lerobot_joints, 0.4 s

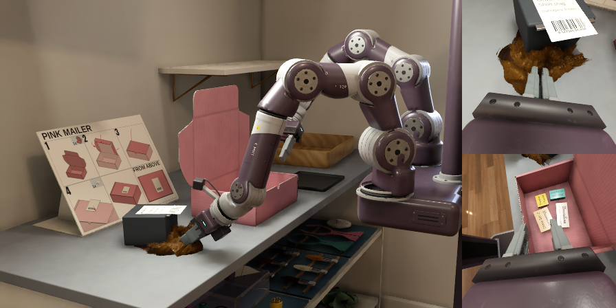R joints 7 14 37 87 -124 -61 -129, 463 -76 954, 6 72 -69, 100 -8 0, 45. L joints 39 17 58 87 -58 -39 -160, 484 379 824, 76 -7 -64, -9 -100 0, 8. Torso joints 633. Base. Camera -262 1520 1303, 47 -86 -19, -88 -48 0
{"right_j1.pos": 7.0, "right_j2.pos": 13.9, "right_j3.pos": 36.6, "right_j4.pos": 86.9, "right_j5.pos": -124.0, "right_j6.pos": -60.7, "right_j7.pos": -129.3, "right_grip.pos": 48, "left_j1.pos": 39.0, "left_j2.pos": 17.4, "left_j3.pos": 57.7, "left_j4.pos": 87.0, "left_j5.pos": -58.5, "left_j6.pos": -38.7, "left_j7.pos": -160.0, "left_grip.pos": 9, "t1.pos": 633.4, "forward.pos": 0.0, "left.pos": 0.0, "turn_left.pos": 0.0}

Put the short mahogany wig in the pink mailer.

{"right_j1.pos": 7.0, "right_j2.pos": 13.8, "right_j3.pos": 36.7, "right_j4.pos": 87.0, "right_j5.pos": -124.0, "right_j6.pos": -60.7, "right_j7.pos": -129.3, "right_grip.pos": 48, "left_j1.pos": 39.7, "left_j2.pos": 12.4, "left_j3.pos": 56.3, "left_j4.pos": 91.8, "left_j5.pos": -61.0, "left_j6.pos": -37.9, "left_j7.pos": -157.6, "left_grip.pos": 8, "t1.pos": 633.4, "forward.pos": 0.0, "left.pos": 0.2, "turn_left.pos": 0.0}
